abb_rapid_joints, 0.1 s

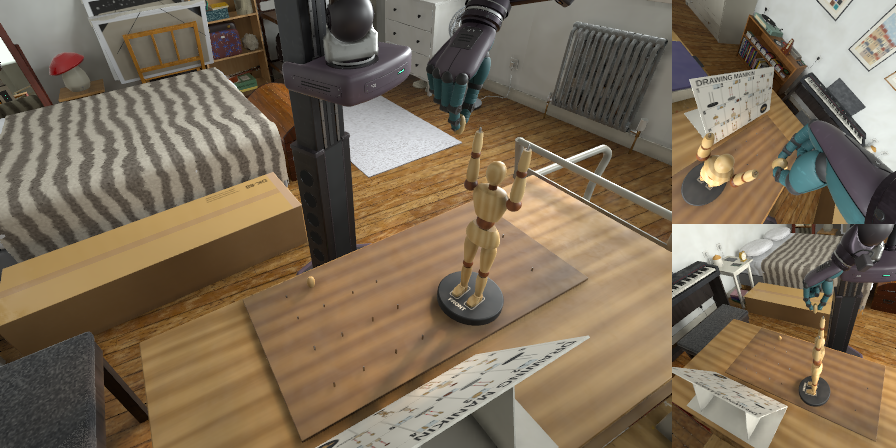R joints 33 25 22 97 127 -63 -75, 497 -238 429, 0 0 -100, -3 -100 0, 3, tips 15 34 124, 16 59 125, 7 45 63, -10 43 56, -22 42 51. Torso joints 880. Base. Camera 763 -793 721, -55 53 -64, 74 67 -8
MoveAbsJ [33.5,25.2,22.0,97.0,127.1,-62.7,-74.9], vmax, fine, tool0;
g_MoveTo 2.7;
Set_thumb [15.0,34.5,124.0];
Set_index [15.7,59.0,125.1];
Set_middle [6.9,45.3,63.2];
Set_ring [-10.1,43.1,55.7];
Set_little [-21.8,41.6,50.9];
Set_torso [880.1];
Set_base [0.0,0.0,0.0];

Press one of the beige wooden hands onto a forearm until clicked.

MoveAbsJ [29.4,26.2,22.4,91.6,129.2,-69.3,-67.9], vmax, fine, tool0;
g_MoveTo 0.4;
Set_thumb [15.9,45.3,120.3];
Set_index [17.2,48.4,121.4];
Set_middle [6.8,45.3,63.1];
Set_ring [-10.4,42.5,55.9];
Set_little [-21.2,41.1,51.3];
